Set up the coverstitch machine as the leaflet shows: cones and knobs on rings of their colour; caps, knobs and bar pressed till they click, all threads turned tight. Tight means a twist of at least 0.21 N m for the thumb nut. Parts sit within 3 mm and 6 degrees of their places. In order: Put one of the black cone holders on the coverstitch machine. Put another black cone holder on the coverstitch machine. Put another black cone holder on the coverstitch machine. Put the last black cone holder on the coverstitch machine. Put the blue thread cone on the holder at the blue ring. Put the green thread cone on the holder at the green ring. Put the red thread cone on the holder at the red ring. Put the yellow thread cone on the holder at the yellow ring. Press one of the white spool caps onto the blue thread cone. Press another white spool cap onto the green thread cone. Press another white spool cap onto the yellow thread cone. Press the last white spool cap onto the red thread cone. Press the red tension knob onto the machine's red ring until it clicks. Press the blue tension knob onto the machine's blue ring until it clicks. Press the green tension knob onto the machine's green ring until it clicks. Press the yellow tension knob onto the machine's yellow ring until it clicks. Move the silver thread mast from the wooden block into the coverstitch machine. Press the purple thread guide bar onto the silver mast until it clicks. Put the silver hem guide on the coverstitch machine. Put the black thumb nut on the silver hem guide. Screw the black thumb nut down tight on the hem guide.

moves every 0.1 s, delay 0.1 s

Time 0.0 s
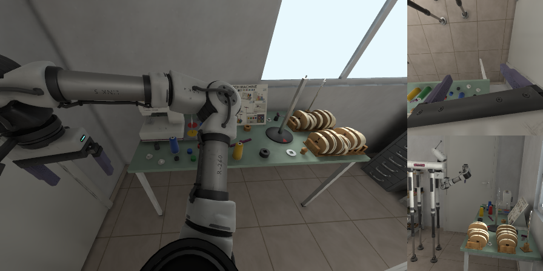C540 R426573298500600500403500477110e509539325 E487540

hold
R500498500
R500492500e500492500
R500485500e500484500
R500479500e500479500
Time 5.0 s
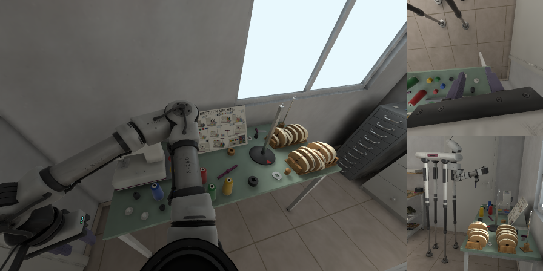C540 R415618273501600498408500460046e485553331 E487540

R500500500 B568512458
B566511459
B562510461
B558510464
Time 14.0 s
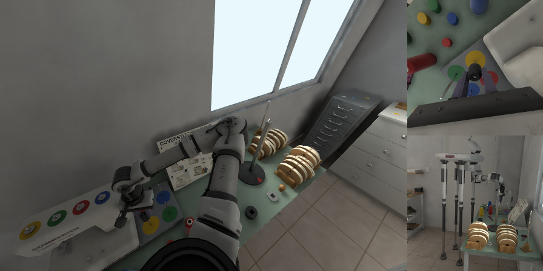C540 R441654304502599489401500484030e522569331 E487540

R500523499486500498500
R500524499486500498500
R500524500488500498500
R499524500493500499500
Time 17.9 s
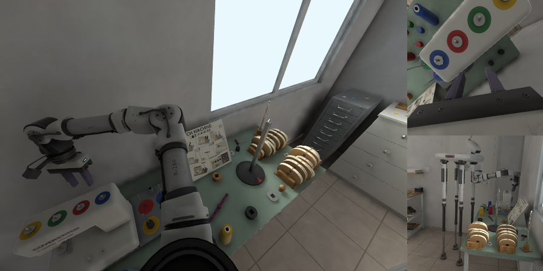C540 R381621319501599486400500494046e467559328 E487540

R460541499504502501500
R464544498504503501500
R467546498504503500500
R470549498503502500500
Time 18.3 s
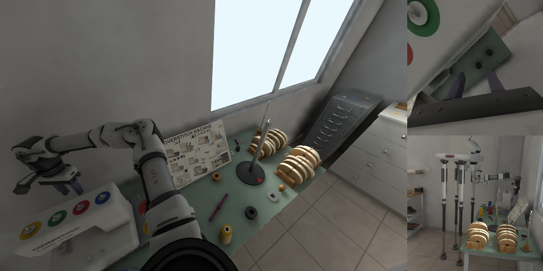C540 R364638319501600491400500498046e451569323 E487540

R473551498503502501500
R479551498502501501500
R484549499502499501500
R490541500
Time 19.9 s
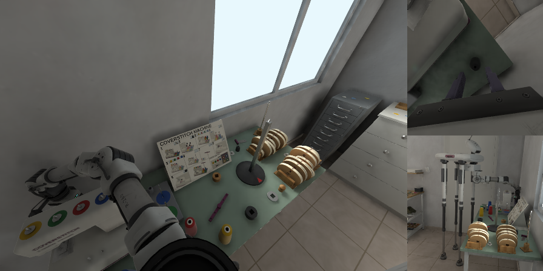C540 R351670318500600495400500497046e433576310 E487540

R501500501e489484489
Re490484488
hold
hold
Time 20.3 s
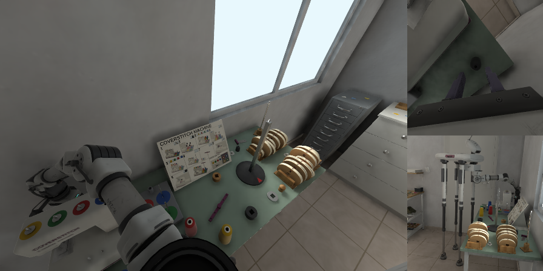C540 R351670318500600495400500497046e429570305 E487540

hold
R499509499
R498517497e496518500
R498522497499500499500e499524500
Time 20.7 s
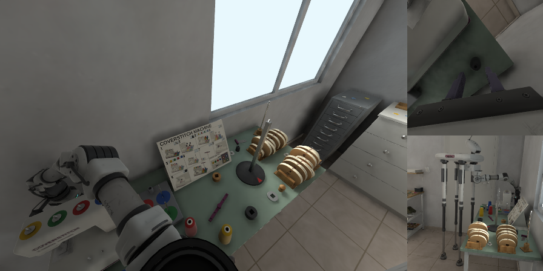C540 R351672318500600495400500497046e429573305 E487540

R499523499e500524501
R500519500
R500513500e502514501
hold
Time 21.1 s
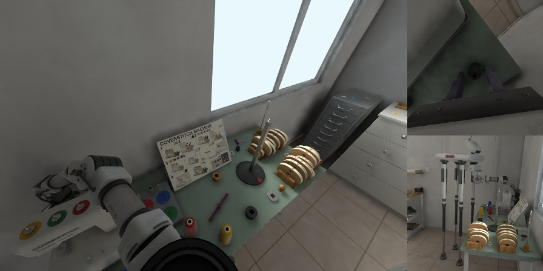C540 R350680317501600494400501497046e429582305 E487540

R500502500
hold
R500500499500501500475
hold
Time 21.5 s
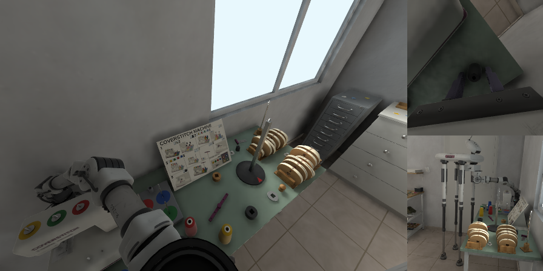C540 R350681317501600494400501497046e429582305 E487540

hold
hold
hold
hold
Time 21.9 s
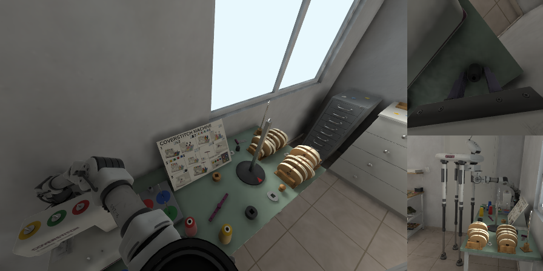C540 R350681317501600494400501498029e429582305 E487540

hold
hold
R500500500500500500492
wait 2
R500488500e505495505
R500474500e510489512
R501461502500501501500e513481514
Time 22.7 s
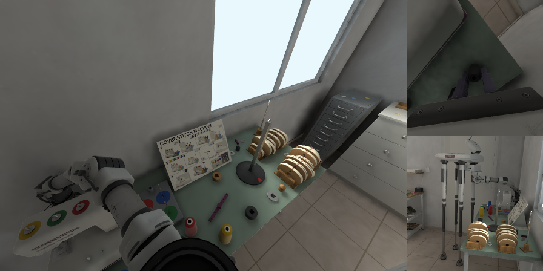C540 R350678317501600494400501498028e431580308 E487540

R504454503500503500500e514474513
R510452506e517468513
R516456508e520467513
R523460512
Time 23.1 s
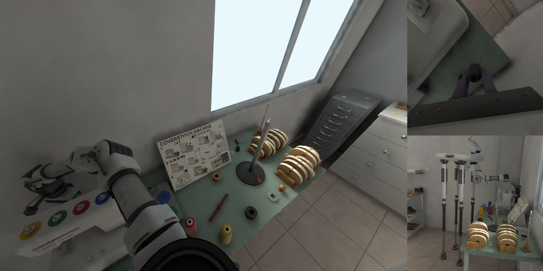C540 R354659319500600495400500501028e439567314 E487540

R529466515500498500500
R535472519500496500500
R540476521499496500500
R543481523499496500500e543487519
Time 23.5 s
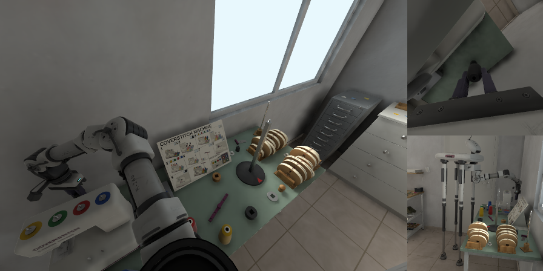C540 R365646325500600495400500498028e449558319 E487540

R543485523499496500500e544491517
R545488523e543491514
R546490522500499499500e545497514
R547493521e546497511
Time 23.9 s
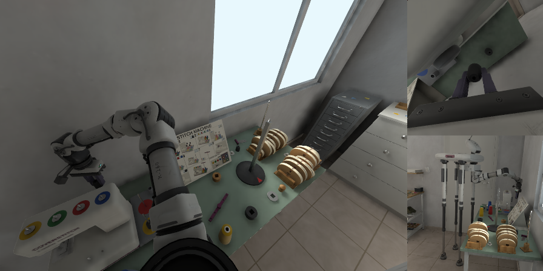C540 R387638336500600495400500493028e474551328 E487540

R548496518e546497508
R549497511e549502507
R549498503500500500500e551502504
R550500498e553507502
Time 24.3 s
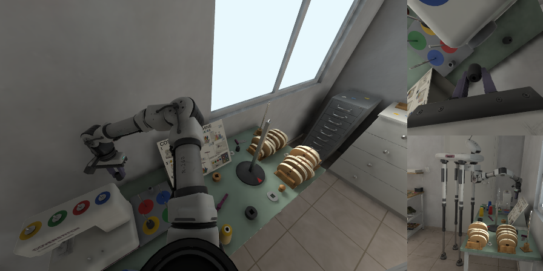C540 R408637342501600495400500493028e495551331 E487540

R551501494
R551502492
R550501491e550500490
R547502491e549510490
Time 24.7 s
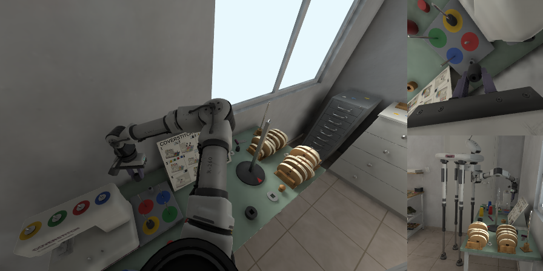C540 R431637339501600495400500493028e518552329 E487540

R541504493500502500500
R528504495500503500500
R515504496499503500500
R506503498499503499500
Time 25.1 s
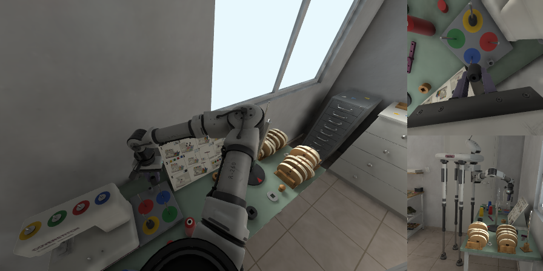C540 R446639336500600495400500496028e531553325 E487540

R502501500
hold
hold
R500500500
hold
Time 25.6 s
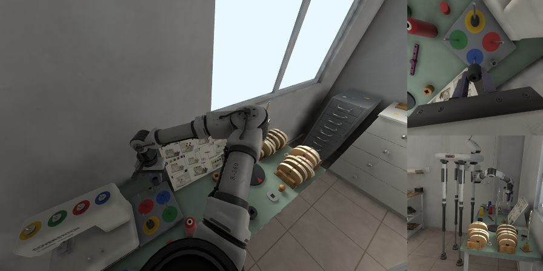C540 R447639336501600495400501498028e531553325 E487540

hold
R501505501500500500504
R502509501
R501510501500500499500
R501509501
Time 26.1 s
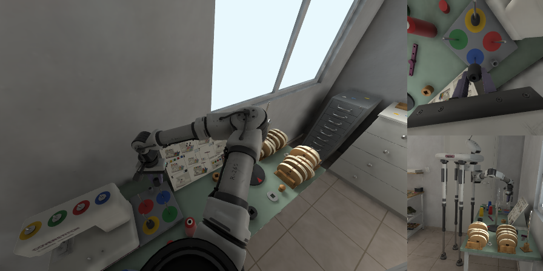C540 R447642337501600494400501498028e531555325 E487540

R501510500
R500512500500500500507
R500517500
R500523500
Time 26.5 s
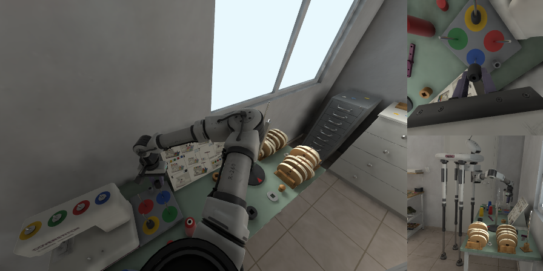C540 R448648337502600494400502498029e530558327 E487540

R500525499496500500500
R499524500491500500500
R500524500487500500500
R500524500486500500500
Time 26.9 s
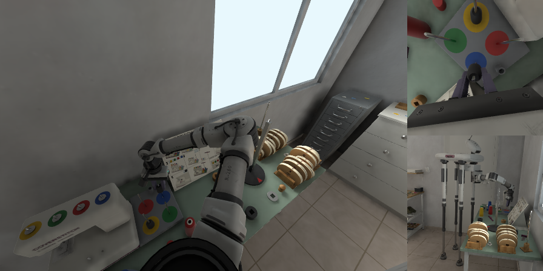C540 R448659337502598482400502498029e528567329 E487540

R500525500486500500500
R500525500487500500500
R500525499491500500500
R500525499
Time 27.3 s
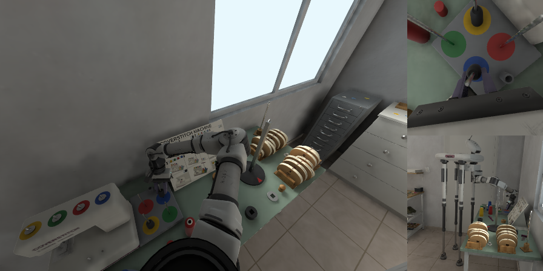C540 R448670337502593465400501497029e525580331 E487540

R500519499
R500512500
R500506500
hold
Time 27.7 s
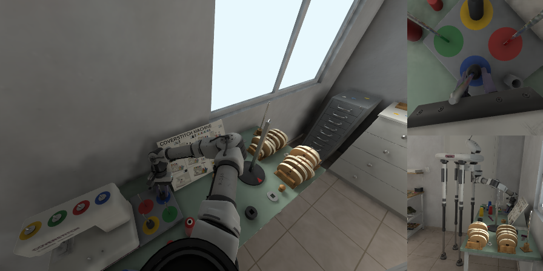C540 R448676337502593464400501497029e524583331 E487540

hold
R500501500500500500514
hold
hold
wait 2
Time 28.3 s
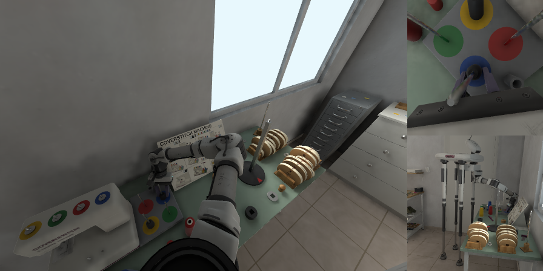C540 R448676337502593464400501497043e524583331 E487540

hold
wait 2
R500488500
R500475500
R501463502500499500500
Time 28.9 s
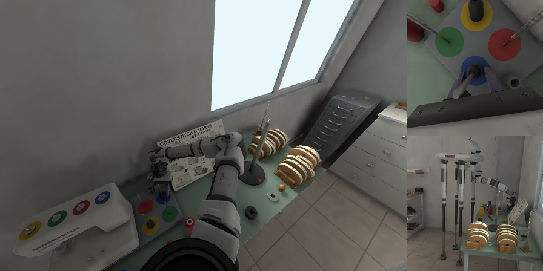C540 R448672337502593464400501497043e524582331 E487540

R503456504500498499500
R504452506500498499500
R506451508500498500504
R508452512500497500500
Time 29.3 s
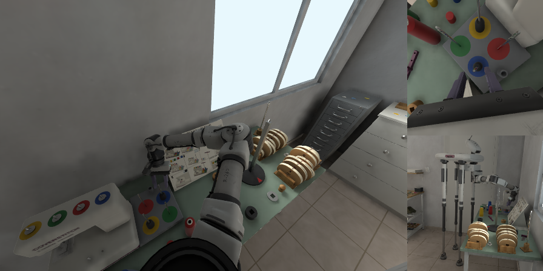C540 R450650339503594465400502495043e528569329 E487540

R509453513499497500500
R508456513499498500500e504476494
R508460512500498500500
R506469509
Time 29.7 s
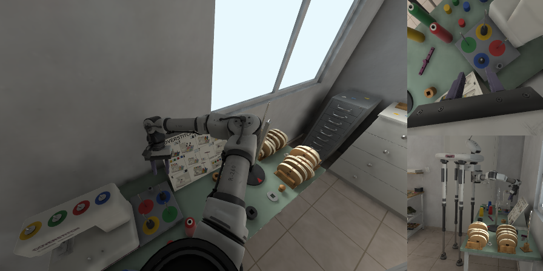C540 R453631344504594465400501491047e530559327 E487540

R504479506
R502490503
R501497501
hold
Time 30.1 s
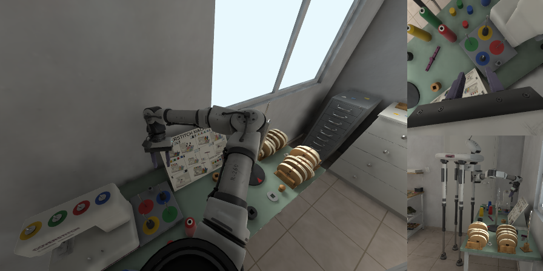C540 R454625346504593465400501491047e531557326 E487540

hold
B500499500
B501496500
B502493500
B504489500
B505484500
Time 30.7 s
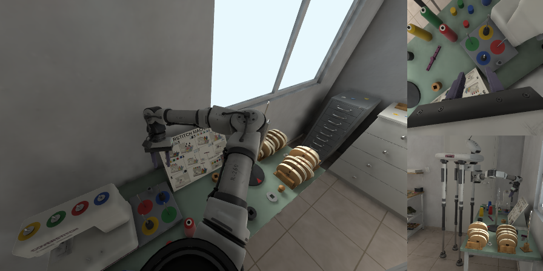C540 R454625346505593465400501491047e531557326 E487540

B506480500
B508477500
B509474500
B510471500
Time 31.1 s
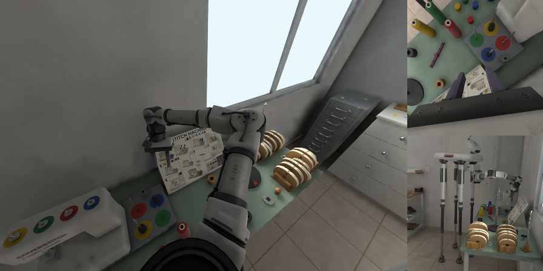C540 R454625346505593465400501491047e532557327 E487540

B510468500
B511466500
B512463500
B513461500
